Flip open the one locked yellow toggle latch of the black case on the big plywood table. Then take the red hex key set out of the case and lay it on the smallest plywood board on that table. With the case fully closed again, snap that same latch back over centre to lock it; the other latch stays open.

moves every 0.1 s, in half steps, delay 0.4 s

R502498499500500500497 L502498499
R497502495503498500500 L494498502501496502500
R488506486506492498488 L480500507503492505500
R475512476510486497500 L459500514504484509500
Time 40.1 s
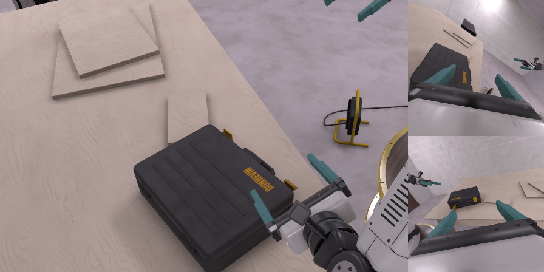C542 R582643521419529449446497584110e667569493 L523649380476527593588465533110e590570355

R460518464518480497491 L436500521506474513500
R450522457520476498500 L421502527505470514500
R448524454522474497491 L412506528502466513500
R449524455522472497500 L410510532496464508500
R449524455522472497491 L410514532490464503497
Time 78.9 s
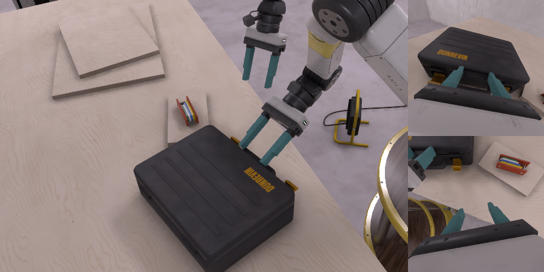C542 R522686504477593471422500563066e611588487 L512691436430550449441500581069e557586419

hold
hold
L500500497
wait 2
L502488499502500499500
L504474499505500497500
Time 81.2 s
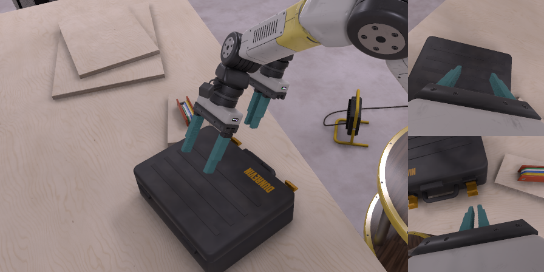C542 R514699471460587471440500580012e610584477 L477679421456583467441501581075e563577390

R489500491 L429514465511500487500
R490482490 L440522471507500490500
R493470493 L466532487505502494500
R494462495 L493542497502502499497
R494458492 L505536504
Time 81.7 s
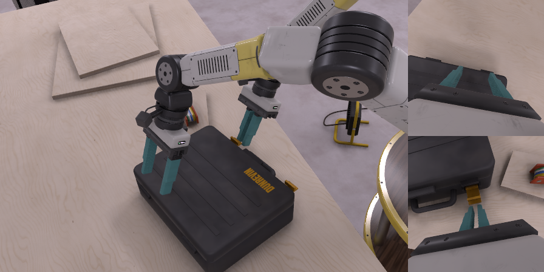C542 R508708466460587471441500581012e602591476 L453682410468592477441500580072e548590383

R490458490 L508526504e489516498
R486464488 L506512501
R485470486
R486480488 L510508503
R489488491 L512508506
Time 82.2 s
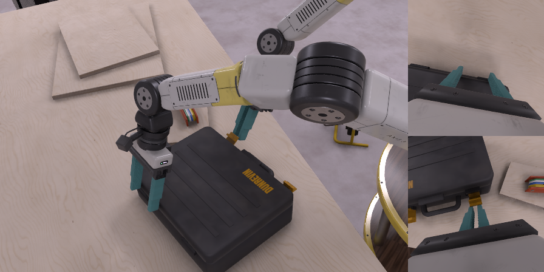C542 R505701464460587471441500581011e603589472 L447692408472594480441500581072e540600382

R490494493 L516510508
R490498493 L520512511
R486498488 L524514513
R484498484 L523514515
L524516517
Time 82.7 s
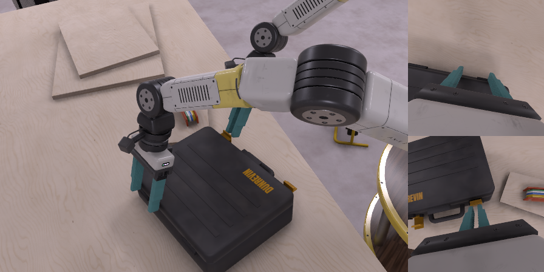C542 R501694460460587471441500581012e603588468 L447693408470593480441498580070e540600381

hold
hold
R478498479 L525516519
R474498474
R474498474
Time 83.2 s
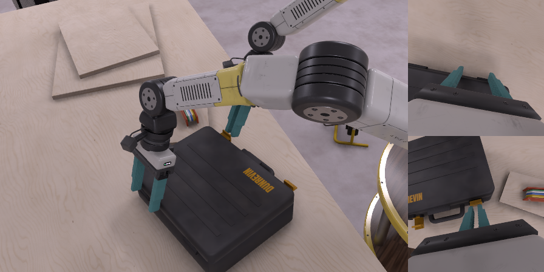C542 R501694461462588471440500580012e602589467 L447692408469593479440499580070e541600381

hold
R479498473 L527516525
hold
hold
R474498470 L528518526
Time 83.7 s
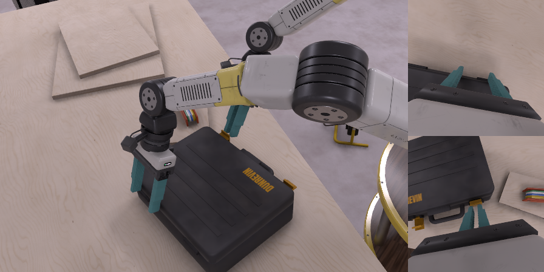C542 R500694461462588472440500580012e601589467 L447692407469593478439499579070e541600381

R470498468
R472498468 L528518526503506490500
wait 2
R495500482 L521514522
R514498495 L512508516
R523498505 L505498511
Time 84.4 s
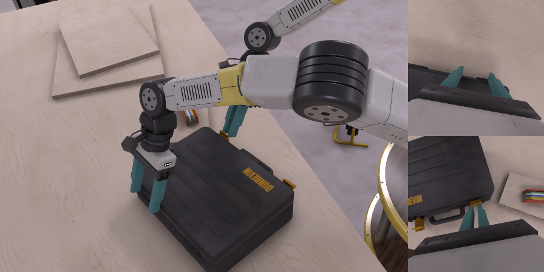C542 R499694461463589472440500580012e600590466 L447692407469592477438499579070e541600381

R527492518498502504540 L501482502499506496521
R527472528500500497540 L512454496
R522448531506500491540 L529428496500502500540
R509432530511500487540 L543422499
R497424527510500486540 L547426501
